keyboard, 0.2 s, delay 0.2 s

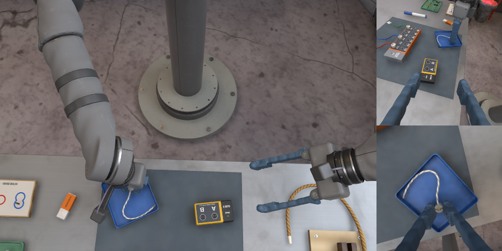R -143 820 156, 0 100 0, -98 0 18, 15. L 152 707 133, -76 65 -7, -10 0 100, 74. Camera 843, 0 93 36, 100 0 0

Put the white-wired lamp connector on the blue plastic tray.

R> a1 f1 z10
